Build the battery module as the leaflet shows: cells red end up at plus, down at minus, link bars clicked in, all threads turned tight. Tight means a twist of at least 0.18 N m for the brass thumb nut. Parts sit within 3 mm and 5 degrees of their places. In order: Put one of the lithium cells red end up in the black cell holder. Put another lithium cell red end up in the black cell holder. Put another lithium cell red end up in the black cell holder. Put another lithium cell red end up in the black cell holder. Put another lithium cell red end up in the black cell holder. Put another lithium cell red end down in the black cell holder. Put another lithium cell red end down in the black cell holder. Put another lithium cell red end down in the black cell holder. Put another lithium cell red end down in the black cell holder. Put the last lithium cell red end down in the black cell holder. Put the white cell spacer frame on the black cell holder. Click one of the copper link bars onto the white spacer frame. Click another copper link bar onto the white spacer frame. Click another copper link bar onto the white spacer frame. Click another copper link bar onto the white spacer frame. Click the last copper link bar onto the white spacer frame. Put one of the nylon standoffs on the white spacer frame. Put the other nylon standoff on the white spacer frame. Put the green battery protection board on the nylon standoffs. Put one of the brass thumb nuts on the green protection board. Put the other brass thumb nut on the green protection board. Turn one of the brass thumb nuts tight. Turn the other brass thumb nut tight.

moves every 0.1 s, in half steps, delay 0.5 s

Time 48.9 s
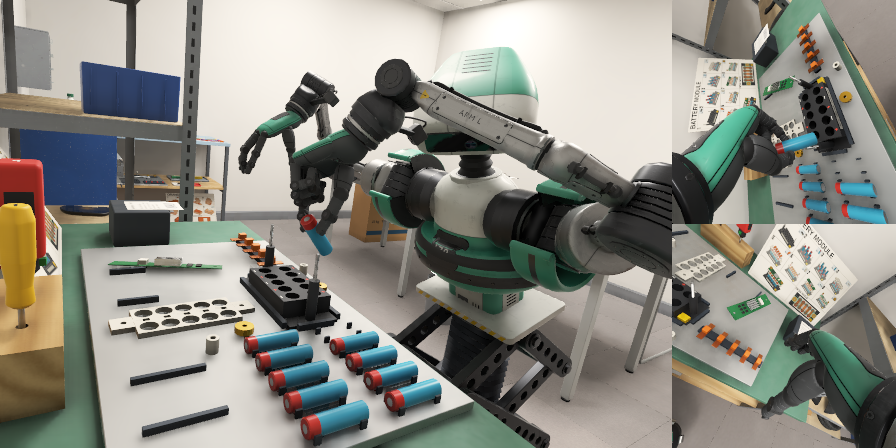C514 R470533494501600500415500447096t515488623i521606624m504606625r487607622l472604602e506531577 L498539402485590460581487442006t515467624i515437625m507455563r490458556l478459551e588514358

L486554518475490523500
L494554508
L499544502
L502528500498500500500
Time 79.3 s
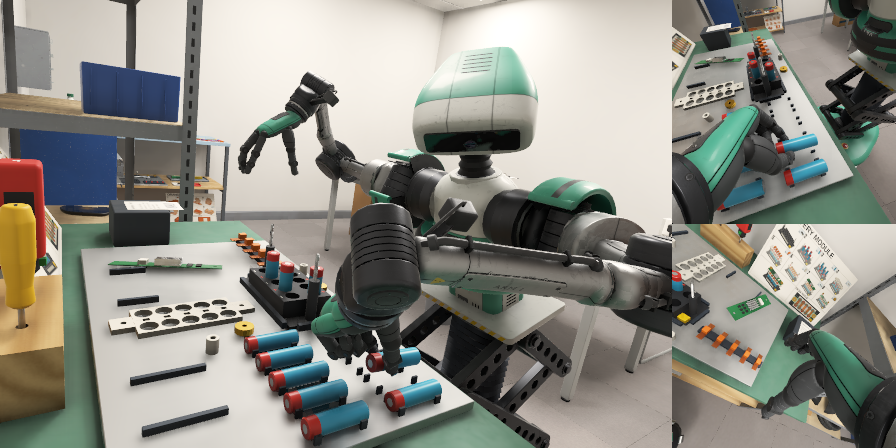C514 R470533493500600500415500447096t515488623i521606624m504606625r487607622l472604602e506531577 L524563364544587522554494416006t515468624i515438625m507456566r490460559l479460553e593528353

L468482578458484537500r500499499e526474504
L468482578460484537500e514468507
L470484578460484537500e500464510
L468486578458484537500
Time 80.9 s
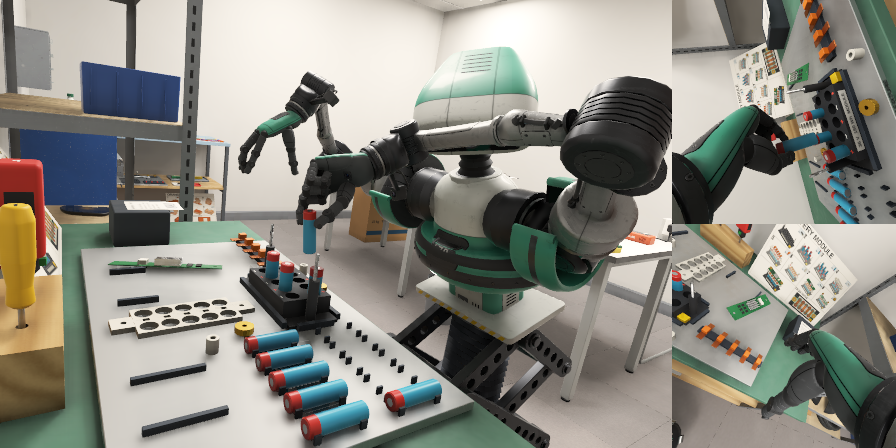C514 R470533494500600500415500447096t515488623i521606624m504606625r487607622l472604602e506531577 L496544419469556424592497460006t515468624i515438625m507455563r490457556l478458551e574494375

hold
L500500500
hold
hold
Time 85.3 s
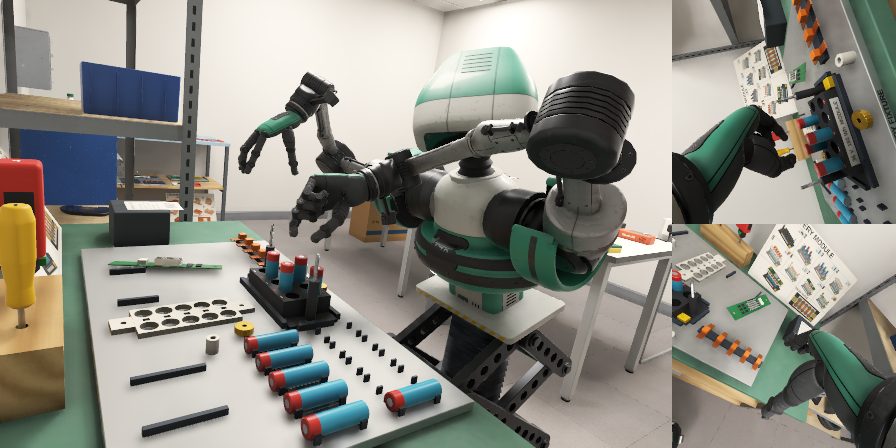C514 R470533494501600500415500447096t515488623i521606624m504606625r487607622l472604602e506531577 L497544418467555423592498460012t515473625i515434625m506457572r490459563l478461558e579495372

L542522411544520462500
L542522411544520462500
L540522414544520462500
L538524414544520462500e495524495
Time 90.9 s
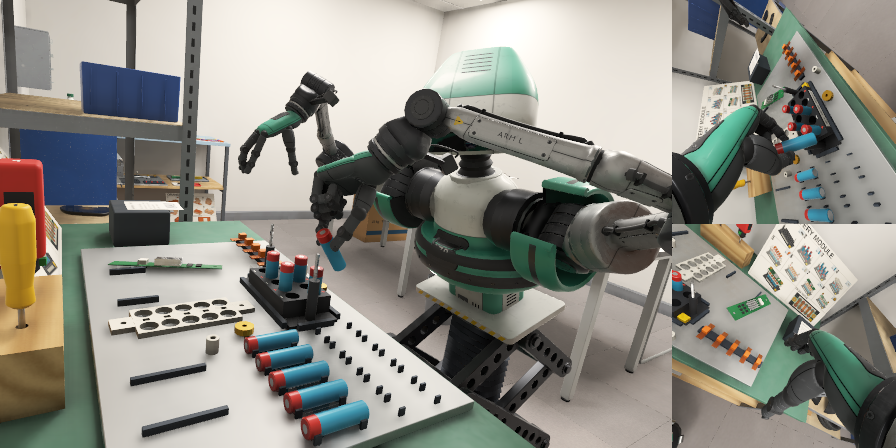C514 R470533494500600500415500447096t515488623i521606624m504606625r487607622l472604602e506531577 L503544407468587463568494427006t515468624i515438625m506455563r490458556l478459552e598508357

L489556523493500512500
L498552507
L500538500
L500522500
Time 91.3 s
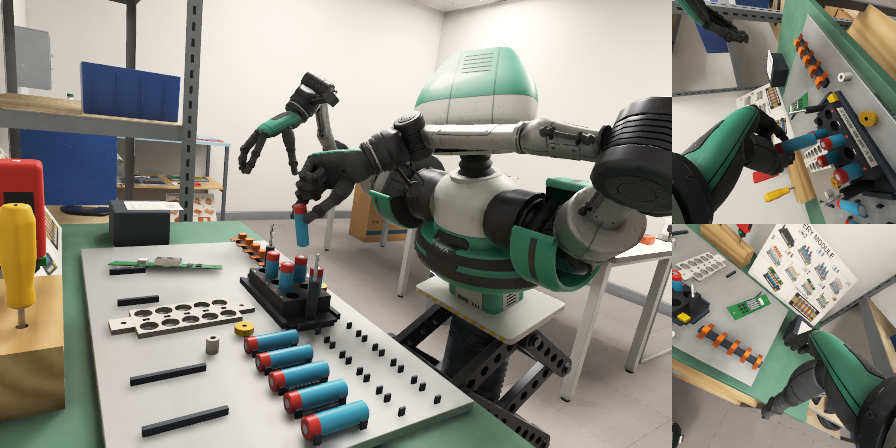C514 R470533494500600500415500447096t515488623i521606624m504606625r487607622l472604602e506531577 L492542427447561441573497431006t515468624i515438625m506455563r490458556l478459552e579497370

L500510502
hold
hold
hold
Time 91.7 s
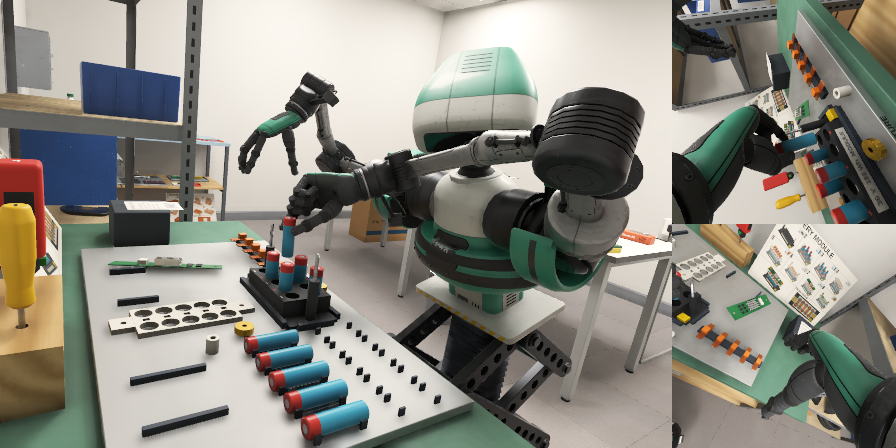C514 R470533493500600500415500447096t515488623i521606624m504606625r487607622l472604602e506531577 L489552432443554438573499432006t515468624i515438625m506455563r490458556l478459552e572500372

L502502500497500503500
L502504500495500505500
L502506501495500505500
L502506500
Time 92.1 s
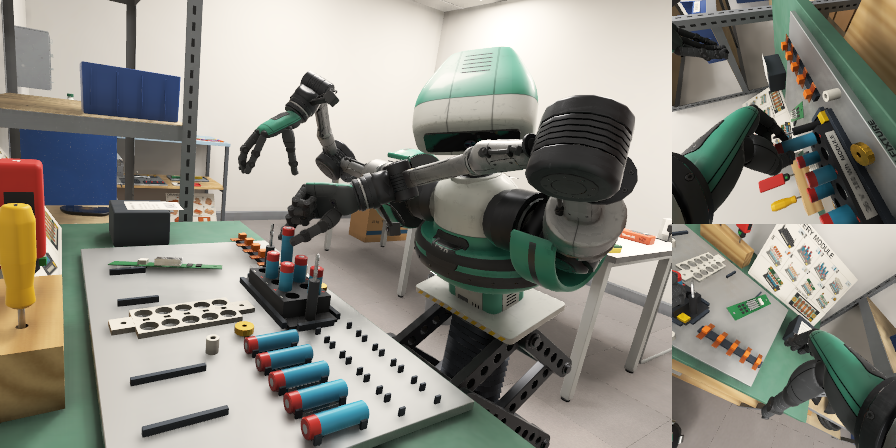C514 R470533494500600500415500447096t515488623i521606624m504606625r487607622l472604602e506531577 L489554432443554438573499432006t515468624i515438625m506455563r490458556l478459552e571501372

L500506500
L500508500
L500510500
L500510500
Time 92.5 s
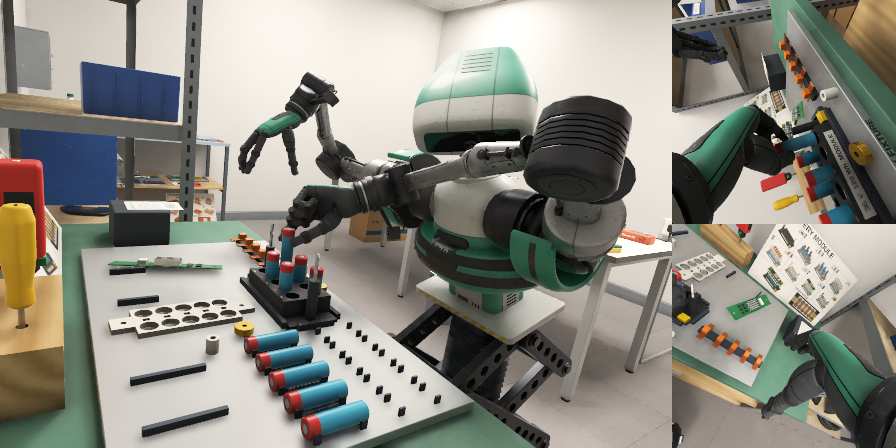C514 R470533494500600500415500447096t515488623i521606624m504606625r487607622l472604602e506531577 L489555432441550437573499432006t515468624i515438625m506455563r490458556l478459552e570501373

L500510500e496498507
L502510500
L502510501
L500510500
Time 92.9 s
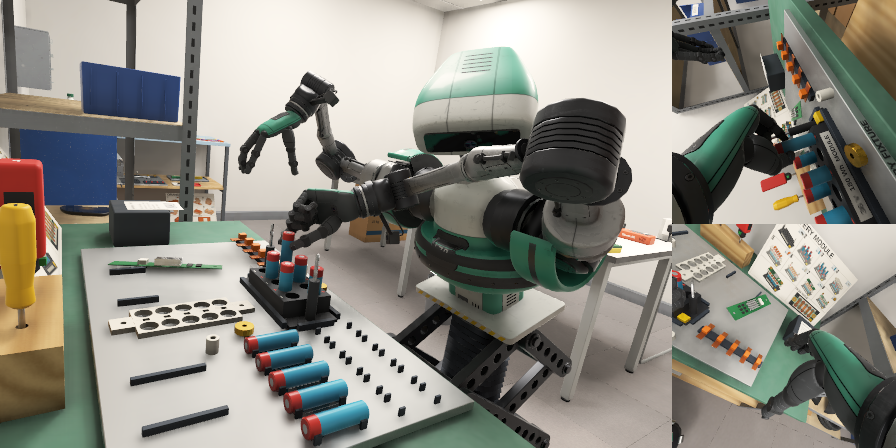C514 R470533494500600500415500447096t515488623i521606624m504606625r487607622l472604602e506531577 L489557432441550437573499432006t515468624i515438625m506455563r490458556l478459552e569502373

L500512500
L500510500
L500510500
L500510500
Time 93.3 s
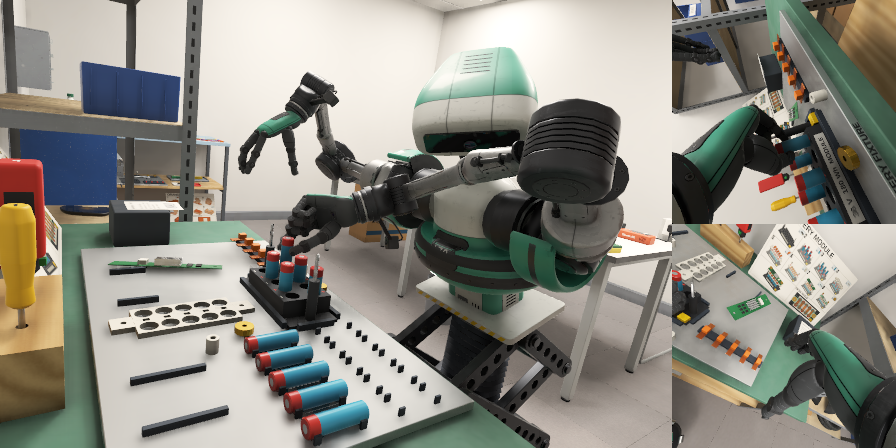C514 R470533494500600500415500447096t515488623i521606624m504606625r487607622l472604602e506531577 L489560432441550437573499432006t515468624i515438625m506455563r490458556l478459552e568502373

L502508500
hold
hold
hold
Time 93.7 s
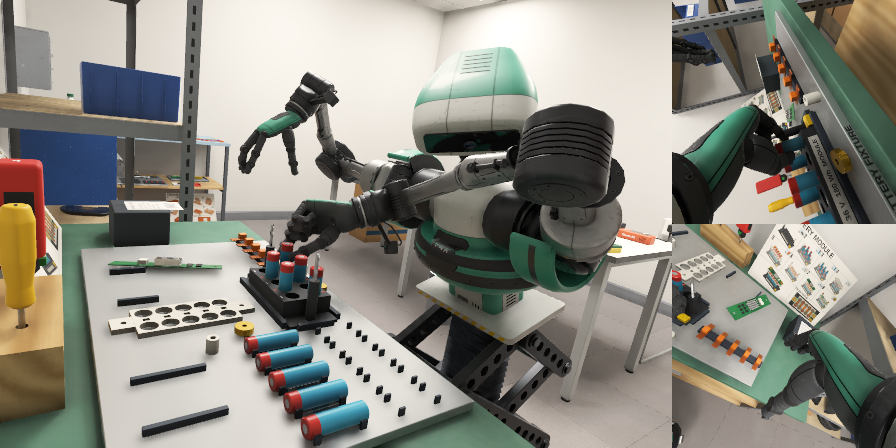C514 R470533494500600500415500447096t515488623i521606624m504606625r487607622l472604602e506531577 L489562432441550437573499432006t515468624i515438625m506455563r490458556l478459552e567504373

Lt501490497i502510497
Lt501500500i500501500
Lt500501500i500499500
Lt500502500i500499500
Lt500502500i500498500
Lt500502500i500498500
Li500498500
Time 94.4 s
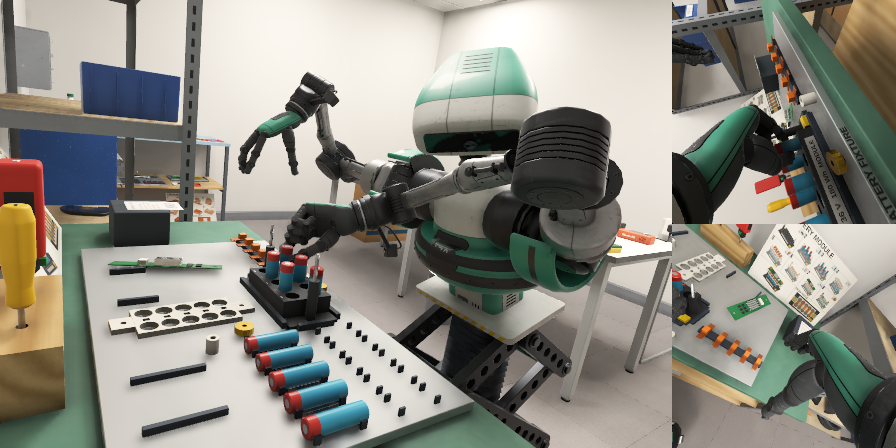C514 R470533494500600500415500447096t515488623i521606624m504606625r487607622l472604602e506531577 L489563432441550437573499432009t514469624i515436626m506455563r490458556l478459552e567504373

Lt501502500m500500502r500501502l500501502
Lm500503504r500501504
Lm500501507l500502505
L500488502m500500504r500501506l500501504
L500468502m500500503
L500446494500500498500m500500502r500500504l501500502
L503432479503502495500r500500502l501500502e551472483
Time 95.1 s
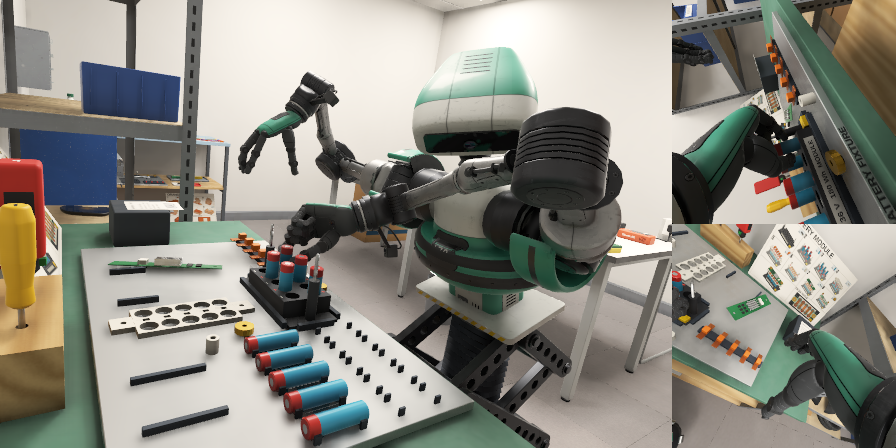C514 R470533494500600500415500447096t515488623i521606624m504606625r487607622l472604602e506531577 L489563432441550437573499432013t515472624i515433626m506456565r490459558l478459553e567504373

L506440451506506490500m500500502r500500502e579482462
L509464413510512483500m500500502l500500502
L511486386515516478500m500500502
L513496377516516475500m500500502
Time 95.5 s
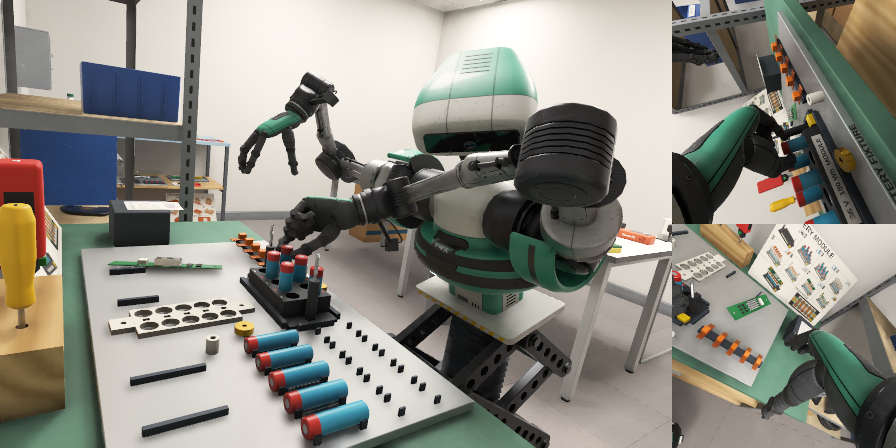C514 R470533494501600500415500447096t515488623i521606624m504606625r487607622l472604602e506531577 L489557431441550436573499432012t515472624i515433626m507457570r490460564l478461557e570502373

L513498379516516475500m500499502
L512498382515518476500
L511510388513516476500
L510528401513514478500e526536487
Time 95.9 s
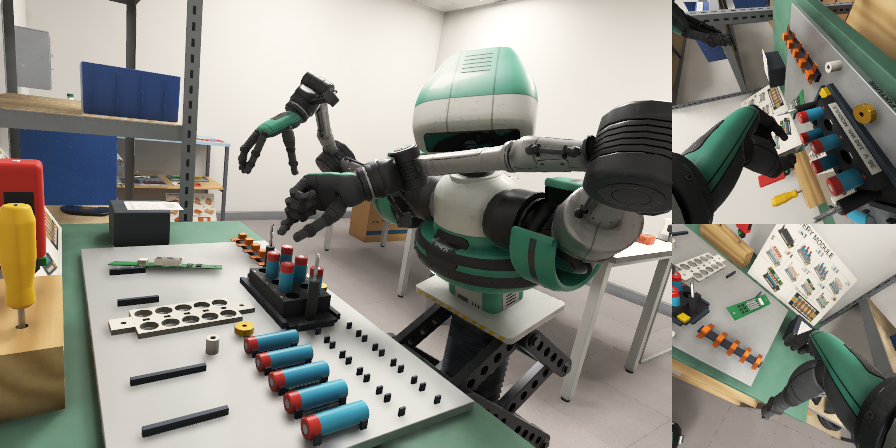C514 R470533494500600500415500447096t515488623i521606624m504606625r487607622l472604602e506531577 L491549415443562445567496426012t515472624i515433626m507457572r490460566l478461559e591504361

L507546430509510485500e510530491
L504562466504506493500e504526493
L502562491e499516496
L502556500
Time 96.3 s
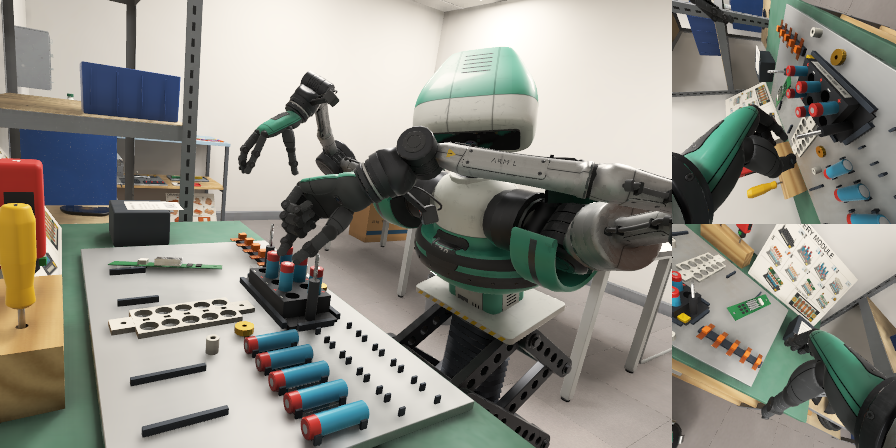C514 R470533494500600500415500447096t515488623i521606624m504606625r487607622l472604602e506531577 L494550390450577460557494418013t515473624i515433626m507457574r490460566l478461560e606513355

L500538502
L500522502
L500508500
hold
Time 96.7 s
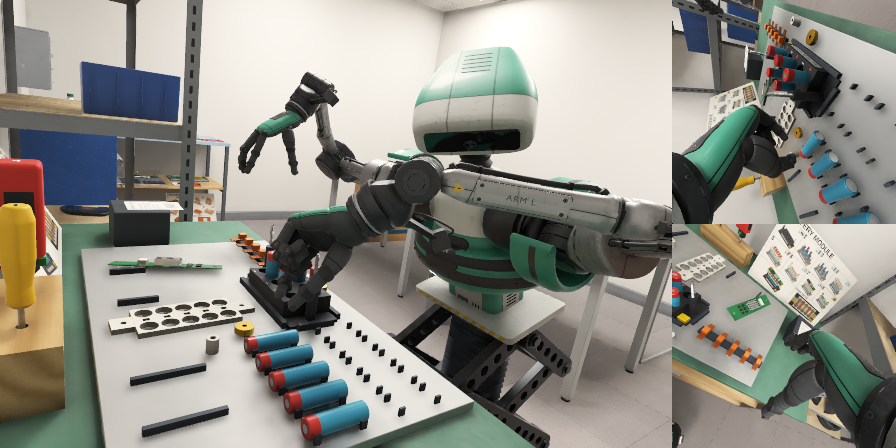C514 R470533494500600500415500447096t515488623i521606624m504606625r487607622l472604602e506531577 L495562380454582467552495415013t515473624i515433626m507457574r490460566l478461560e608519353

hold
hold
L500506502
L499514502
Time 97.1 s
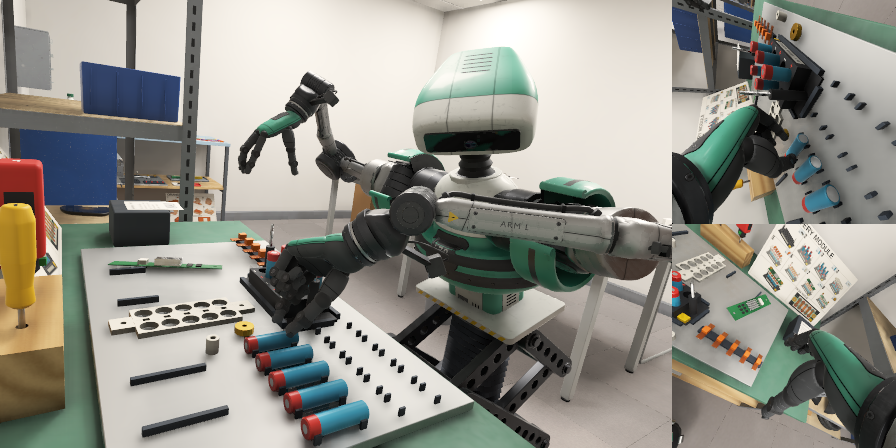C514 R470533494500600500415500447096t515488623i521606624m504606625r487607622l472604602e506531577 L495568380454582466552494415013t515473624i515433626m507457574r490460566l478461560e608521353

L500520500
L500520500
L500514500
L500510500
hold
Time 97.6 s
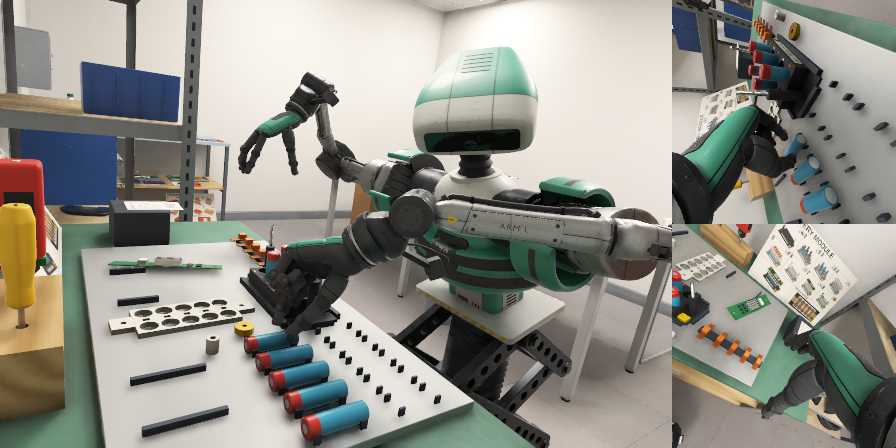C514 R470533494500600500415500447096t515488623i521606624m504606625r487607622l472604602e506531577 L495569381454582467552494415013t515473624i515433626m507457574r490460566l478461560e608521353

hold
hold
Lt500495500i500506500
hold
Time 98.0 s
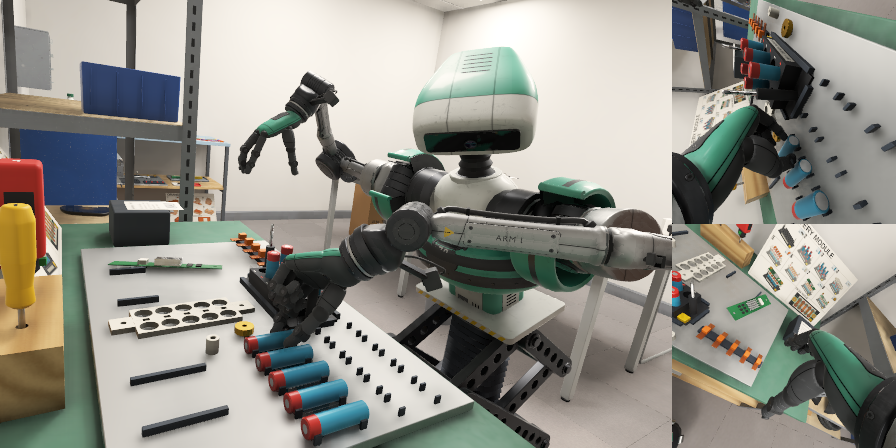C514 R470533494500600500415500447096t515488623i521606624m504606625r487607622l472604602e506531577 L494573381454582466552494415013t515473624i515433626m507457574r490460566l478461560e608522353

Li501506500
Li501504499
Lt501491498i502510497m500500498r500500498l501500498
Lt501485495i502516494m500500497r500500497
L502498500501500498500t501483494i502518494m500500497l501500497
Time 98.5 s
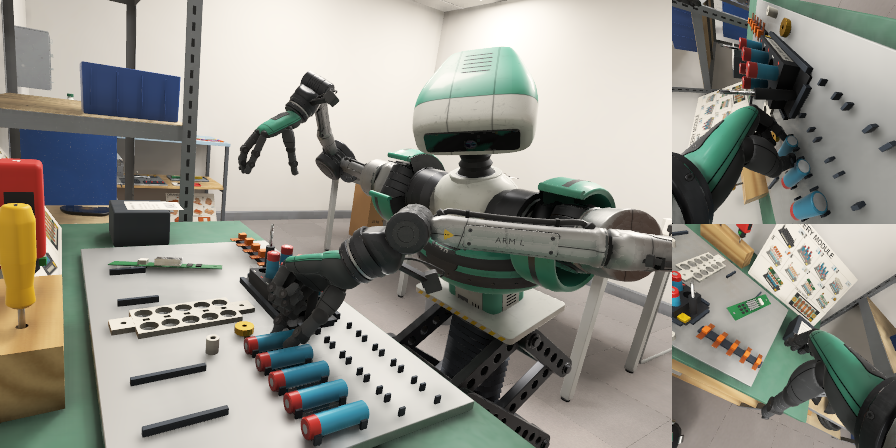C514 R470533494500600500415500447096t515488623i521606624m504606625r487607622l472604602e506531577 L494573381454582466552494415009t515470625i515436626m507456574r490460566l478461560e608522353

L502494500t502482494i503518494m500500497r500500497
L500480500502500500500i503518494m500500497r500500497l501500498
L499460502504498499500m500500497l501499498
L491450515515490492500m500500497r500500497l500500498
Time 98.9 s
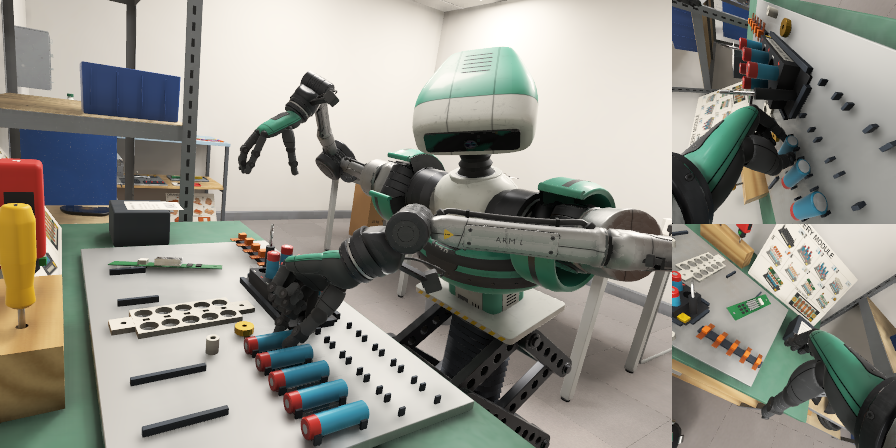C514 R470533494500600500415500447096t515488623i521606624m504606625r487607622l472604602e506531577 L494573381454582466552494415007t515469625i516438626m507456573r490460564l479461558e608522353

L481452532533480483500e463470509
L473462540544474479500m500500497r500499497l500500498
L471470542548472478500
L473476542548470478500m500500497r500499498l500499498
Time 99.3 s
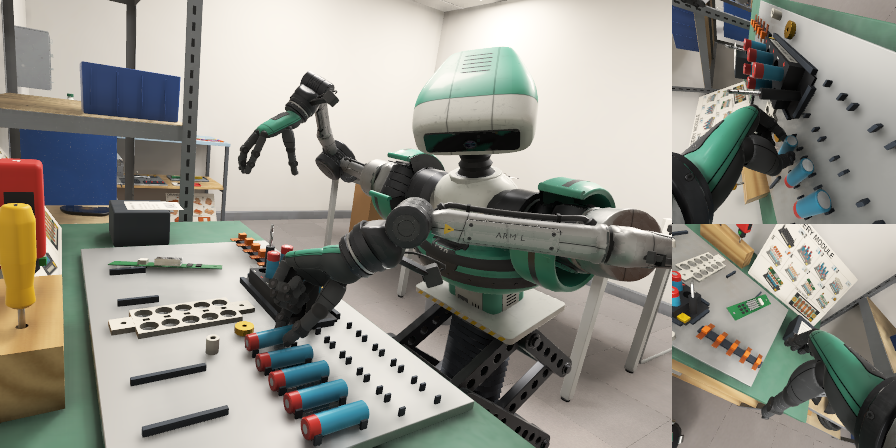C514 R470533493500600500415500447096t515488623i521606624m504606625r487607622l472604602e506531577 L494569381455583468552495415006t515468624i516438626m507456569r490460561l479460556e607522353

L475478541548470478500
L473478542548472478500m500499498r500499499l500499498
L473480542548472478500e469494510
L475482541548472478500e471494509
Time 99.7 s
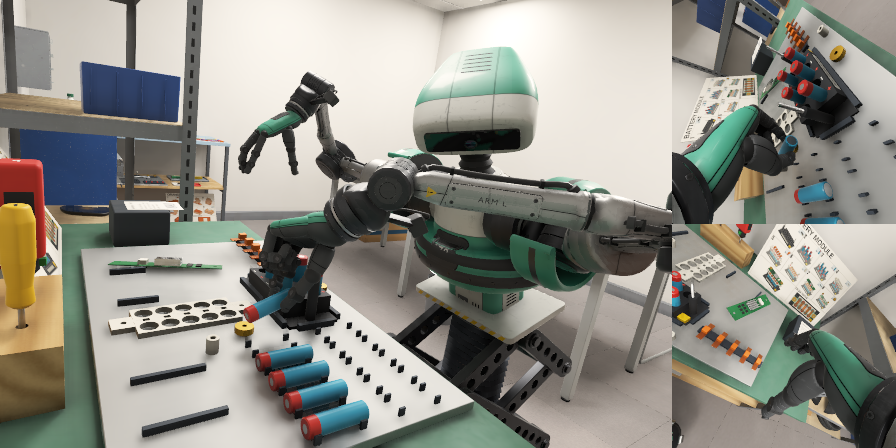C514 R470533494500600500415500447096t515488623i521606624m504606625r487607622l472604602e506531577 L490561389473595488567510427006t516469624i515438626m507456566r490459558l479460553e599517354

L475482541548470478500m500500499r499499499l500499500e477502506
L475480541548470478500e477504506
L477482541550472477500e478504503
L475482541550472477500e482514502
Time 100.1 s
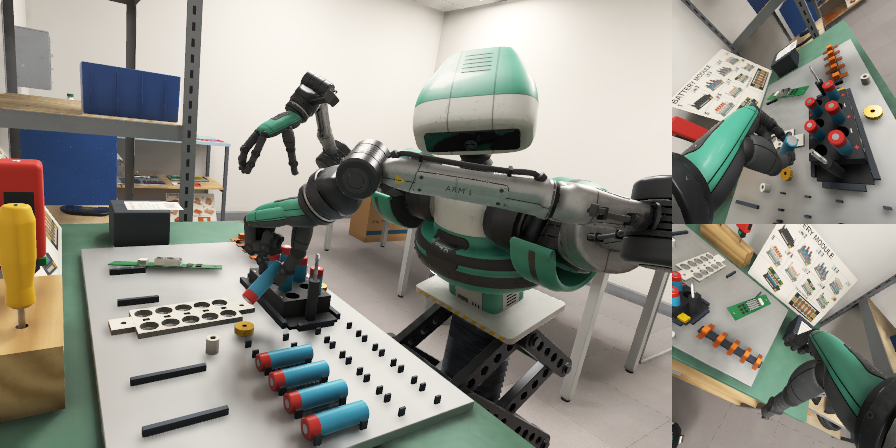C514 R470533494500600500415500447096t515488623i521606624m504606625r487607622l472604602e506531577 L485557400490598519584519449007t516468624i515438626m507455564r490459557l478459551e591516356

L478486543548472478500e484522500
L479492538544472479500e487530497
L482500535541476482500
L498516532530484486500
